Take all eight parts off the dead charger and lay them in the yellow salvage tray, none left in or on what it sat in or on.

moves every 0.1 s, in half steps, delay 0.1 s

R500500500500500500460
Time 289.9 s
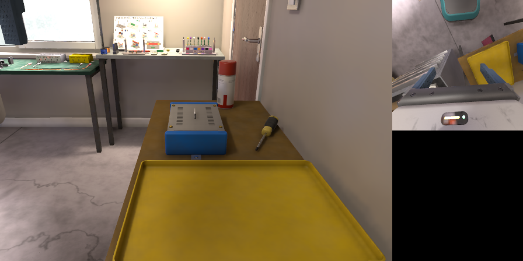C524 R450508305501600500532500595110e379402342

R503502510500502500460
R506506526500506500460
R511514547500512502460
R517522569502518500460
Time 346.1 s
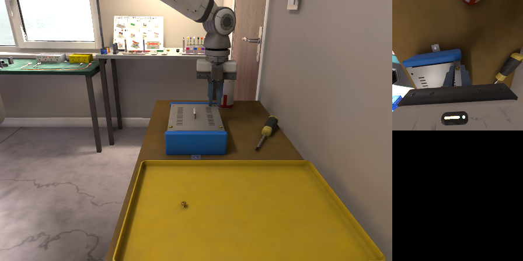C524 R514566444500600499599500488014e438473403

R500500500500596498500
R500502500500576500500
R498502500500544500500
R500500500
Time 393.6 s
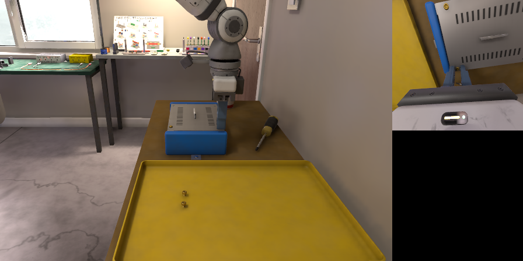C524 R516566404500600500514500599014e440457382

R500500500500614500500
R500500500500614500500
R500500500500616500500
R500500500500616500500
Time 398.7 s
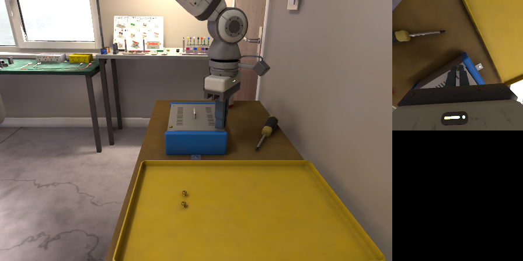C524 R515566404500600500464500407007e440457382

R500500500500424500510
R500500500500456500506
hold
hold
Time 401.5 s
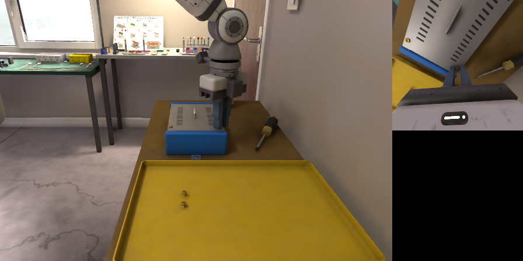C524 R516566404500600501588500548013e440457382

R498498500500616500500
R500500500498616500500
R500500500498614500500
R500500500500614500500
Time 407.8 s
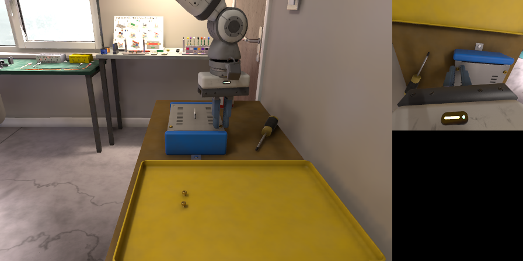C524 R515566404501600500400501499014e440457382

R500500500500614500500
R500498500500614500500
R500500500500614502500
R500500500500616502500
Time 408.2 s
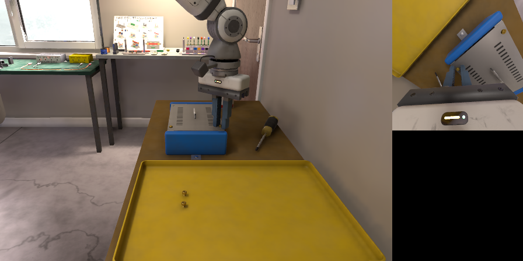C524 R516566404501600500432500573014e440457382

R500500500500612500500
R498498500500590500500
R498498500500564500500
R500500500500536500500
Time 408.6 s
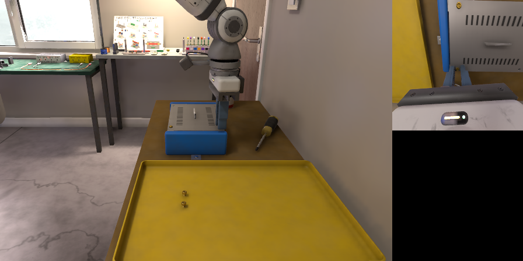C524 R515566404500600501497499600014e440457382

hold
hold
R500500500500500500486
hold
hold
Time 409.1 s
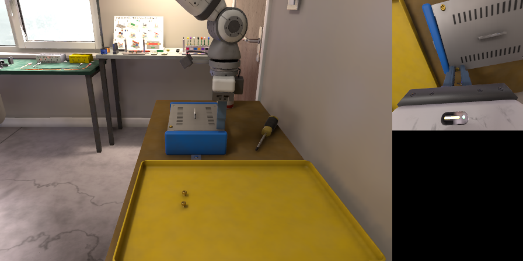C524 R516566404500600500508499600014e440457382

hold
hold
hold
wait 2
R500498500500476500500
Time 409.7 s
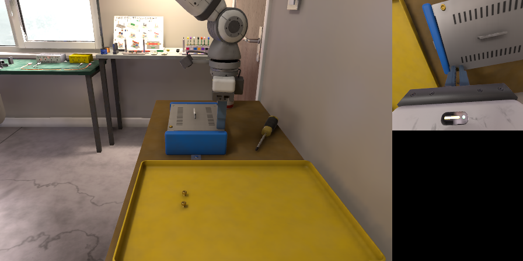C524 R516566404500600500508500600008e440457382

R500498500500450500500
R500498500500422500500
R500498500500400500500
R500498500500388500500
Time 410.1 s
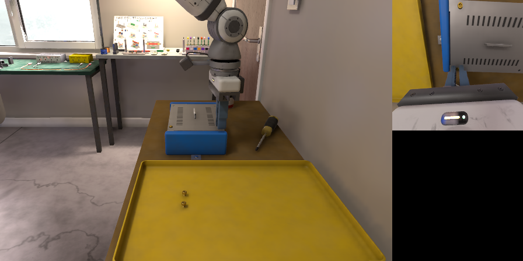C524 R516566404500600500466500594008e440457382

R500498500500386500500
R500498500502386500500
R500496500502386500500
R500496500500386500500
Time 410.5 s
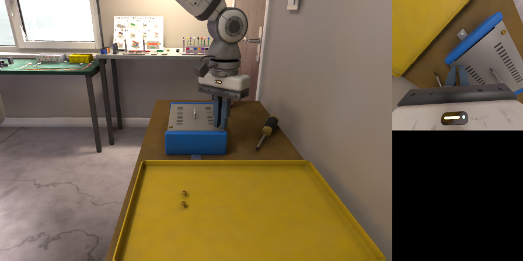C524 R515566404500600500408500539008e440457382

R500496500500386500500
R500496500502386500500
R500496500502386498500
R500494500500386498500
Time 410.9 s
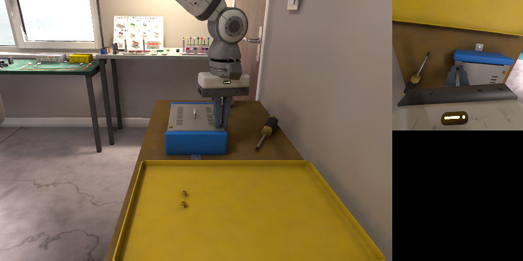C524 R515566404500600500405500468008e440457382

R500494500500386500500
R500494500502386500500
R500498500502388500500
R500500500500408500500
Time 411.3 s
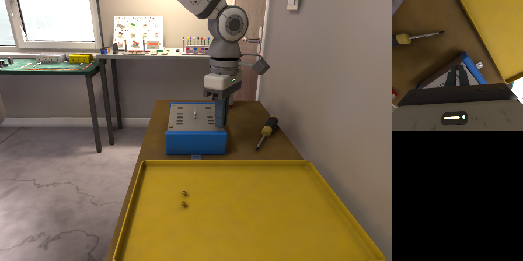C524 R516565404500600501469501405008e440457382

R498500500500434498500
R498498500500464500500
R498500500500488500500
R500500500
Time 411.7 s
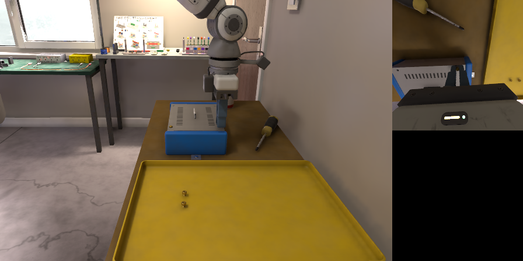C524 R515565404500600500510500401008e440456382

R500500500
hold
hold
R500488500
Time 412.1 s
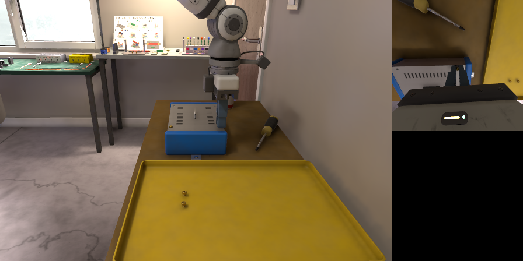C524 R516565404500600500510500400008e440456382

R498476498500504500500
R493462490500522500500
R488456479500544502500
R481462461500572502500
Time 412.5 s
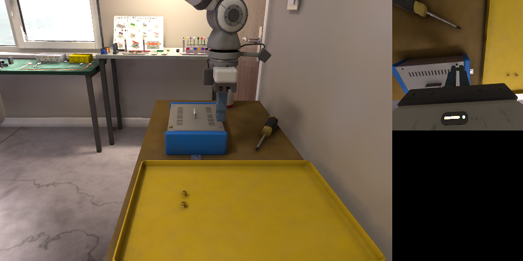C524 R514559402500600500494500400008e438451381

R474476448498592500500
R472488444498602500500
R472496446498606500500
R474500450500606500500
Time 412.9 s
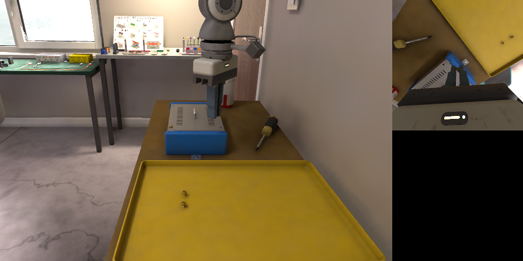C524 R510555392500600500437500422008e435445376

R477500452500604500500
R477498452500606502500
R477500454498606502500
R475500454498606500500
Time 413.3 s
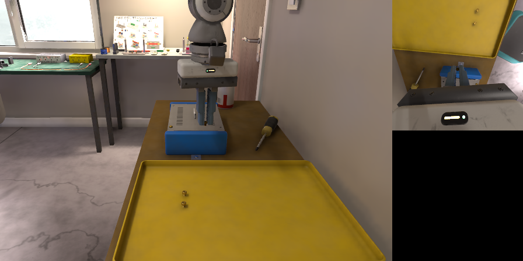C524 R504556381500600500400500498008e432438369

R477502454498604500500
R477508452500604500500
R477514454500606500500
R475526454500606500500
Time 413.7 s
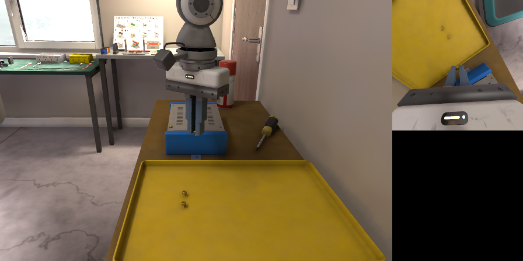C524 R499557371500600500426500568008e430435364

R477540458498604500500
R484556465498598502500
R490564477500584502500
R493556486500550500500
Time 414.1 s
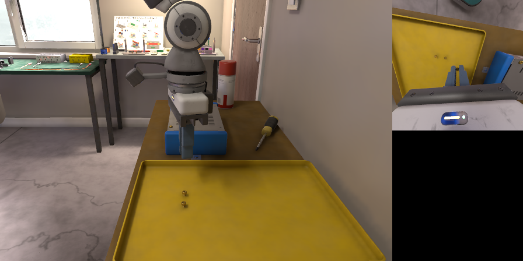C524 R495566364500600500481500598008e432437361

R496540494500518498500
R498518500
R500504502500500500500
hold
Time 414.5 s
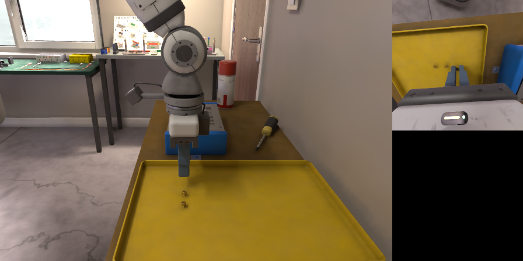C524 R495573363500600500495500600008e436442360

R500500500
R500502500
R500510500
R498518500
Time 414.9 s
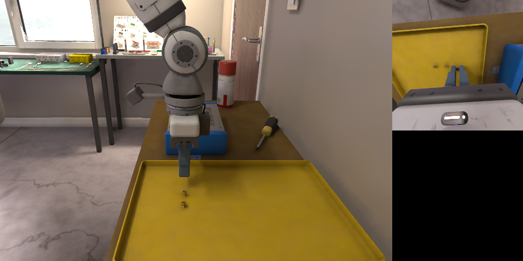C524 R495574363500600500495500600008e436443360

R498524500
R500522500
R502516500
R500512500
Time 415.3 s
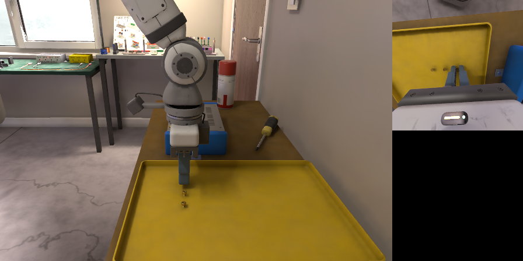C524 R495578363500600500495500600008e438445360

hold
hold
R500500500500500500510
hold
hold
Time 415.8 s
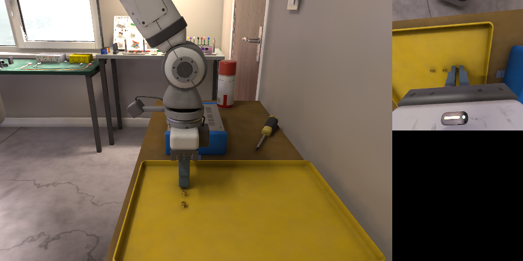C524 R495579363500600500495500600009e438446360

hold
R500496500
R500482500
R500464500500506500496
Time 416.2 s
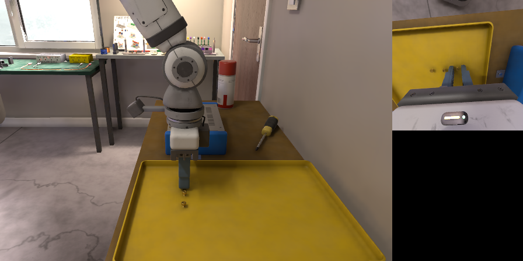C524 R495579363500600500495500600018e438446360

R498440504500530500500
R497424510500558500500
R494424523500584500500
R490436533500602500500
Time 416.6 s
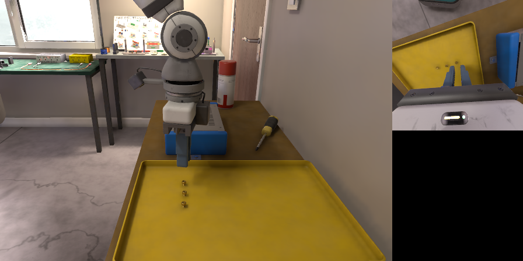C524 R494564365501600500533500595014e431436361

R489456545500610502500
R486472553500612502500
R486486557498612500500
R486494559498610500500
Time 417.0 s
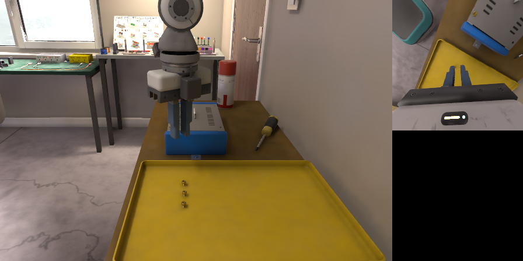C524 R492557374500600500586500551014e428432365

R486498559500610500500
R486500559500612500500
R484502563500612500500
R483506567500610500500
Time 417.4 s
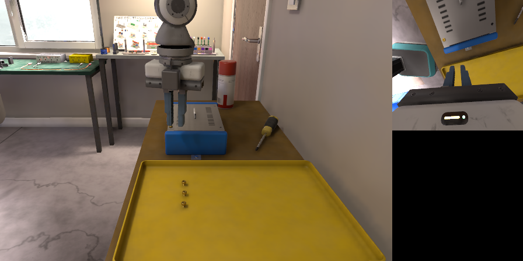C524 R489557389500600500593500464014e425432374

R483514569500606500500
R483522565500594500500
R487530547500562500500
R494530525500530500500
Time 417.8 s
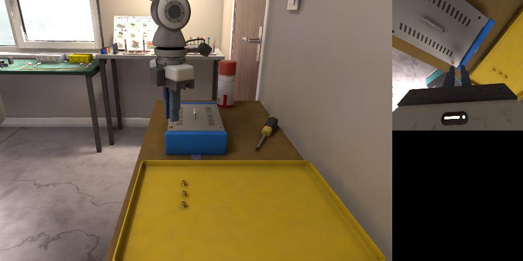C524 R485562402500600500553500415014e426434381

R499518508
R500506502
hold
R500500500
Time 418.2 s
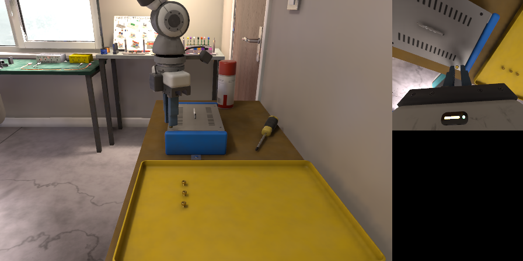C524 R485564403500600500550500413014e427436382

hold
R498502502
R498502504
R498504504
R500506502
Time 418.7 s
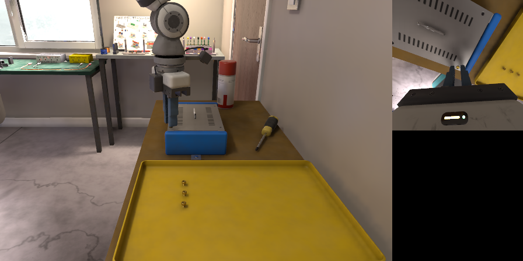C524 R485565403500600500550500413014e427436383

R500508500
R500506500
R500506500
R500506500
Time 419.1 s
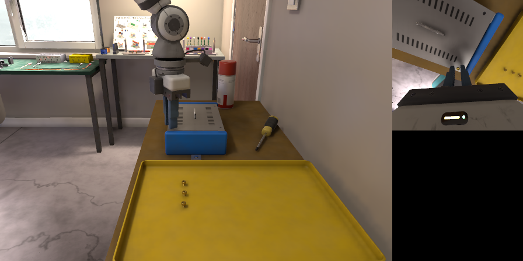C524 R485566403500600500550500413014e427437383

R500508500
R500508500
R500500500
hold
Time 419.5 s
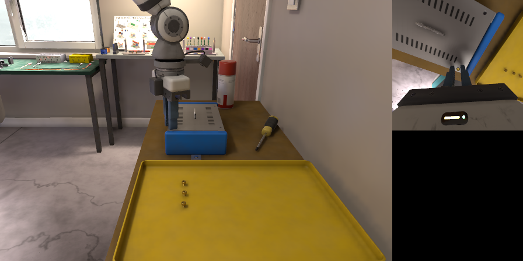C524 R485566403500600500550500413014e428437383

hold
hold
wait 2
R498500498
R498500498500500500487
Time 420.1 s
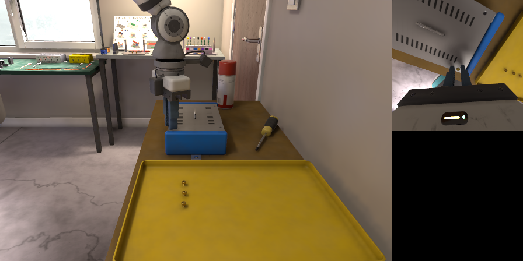C524 R485566403500600500550500413013e428437383

hold
hold
hold
R500500502500494500500
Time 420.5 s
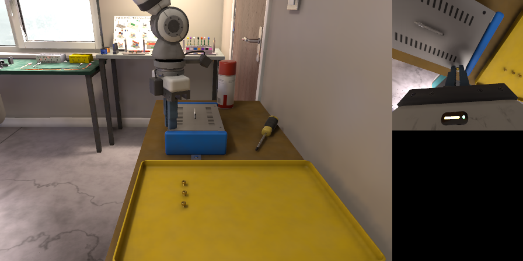C524 R485566403500600500550500413007e427437383

R500500502500470500500
R500500502500442500500
R498500502500414500500
R498500502502396500500
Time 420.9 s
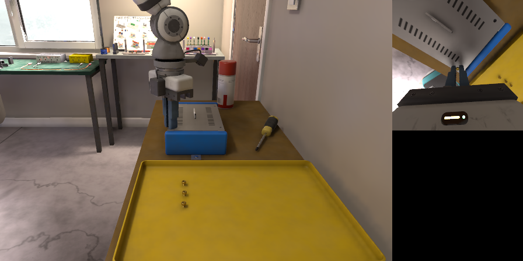C524 R485566403500600500578499438007e427437383

R498500502502386500500
R498500502500384502500
R498500502500384502500
R498500502500384502500
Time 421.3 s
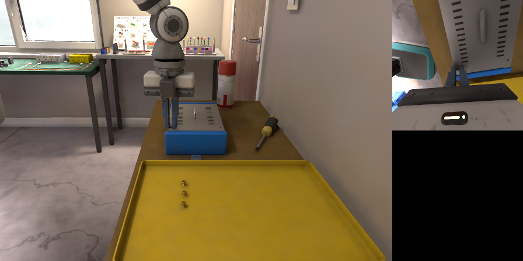C524 R485566403500600500600500504007e427437383

R498500502502384502500
R498500502502386502500
R498500502500386502500
R498500502500384500500
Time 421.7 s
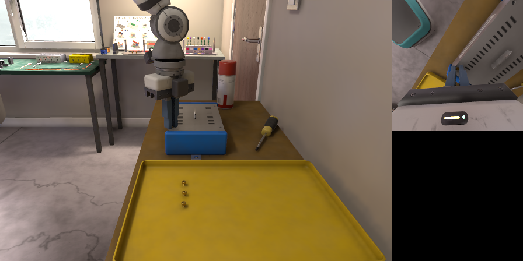C524 R485566403500600500556500583007e427437383

R498500502500384500500
R498500502500384502500
R498500500500384502500
R498500500502384502500
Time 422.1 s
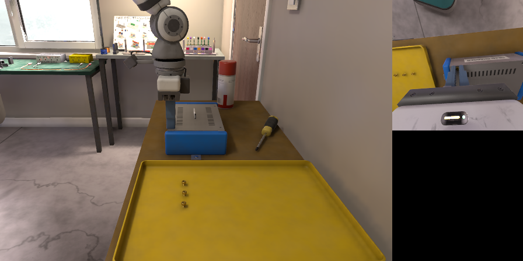C524 R485566403501600500476501597007e427437383

R498500500502384502500
R498500500500386500500
R498500500500386500500
R498500500500386502500
